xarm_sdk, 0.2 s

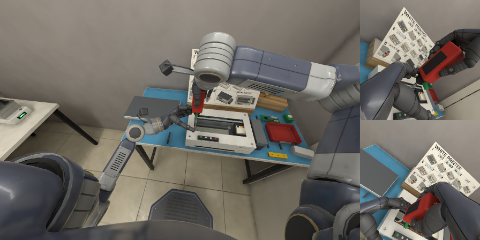R 450 -3 1106, -1 0 -100, 100 0 -1, 36, tips 14 20 124, 21 71 125, 3 72 126, -13 70 121, -28 67 109. L 417 -2 1037, -5 -100 -6, -100 5 1, 96, tips 15 12 123, 21 -105 124, 4 -106 125, -12 -107 122, -28 -104 102. Base. Camera 107 11 1428, 59 9 -80, 15 -99 0
right.set_servo_cartesian([449.9, -3.1, 1106.4, -179.4, -0.2, 90.0])
right.set_gripper_position(322)
right.move_thumb(14.4, 20.3, 124.1)
right.move_index(20.6, 71.5, 125.2)
right.move_middle(3.5, 71.9, 125.5)
right.move_ring(-12.6, 70.1, 121.3)
right.move_little(-28.1, 67.5, 109.3)
left.set_servo_cartesian([417.1, -1.6, 1036.6, 174.4, -86.3, -87.5])
left.set_gripper_position(850)
left.move_thumb(15.2, 11.9, 123.0)
left.move_index(21.2, -104.9, 124.4)
left.move_middle(3.9, -106.2, 125.1)
left.move_ring(-12.5, -106.9, 121.6)
left.move_little(-28.3, -104.4, 102.2)
base.move(0.0, 0.0, 0.0)

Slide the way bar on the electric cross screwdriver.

right.set_servo_cartesian([450.8, -3.0, 1107.6, -179.9, -0.2, 90.0])
right.set_gripper_position(192)
right.move_thumb(15.9, 48.5, 116.0)
right.move_index(20.1, 56.0, 121.4)
right.move_middle(4.4, 63.0, 122.5)
right.move_ring(-12.3, 66.3, 120.3)
right.move_little(-28.0, 67.4, 109.2)
left.set_servo_cartesian([416.2, -2.1, 1036.8, 174.3, -86.3, -87.5])
left.move_thumb(15.3, 12.2, 123.5)
left.move_index(21.9, -105.6, 124.5)
left.move_middle(3.8, -106.0, 125.1)
left.move_ring(-12.8, -106.9, 121.2)
left.move_little(-28.2, -104.5, 102.6)
base.move(0.1, 0.0, 0.0)
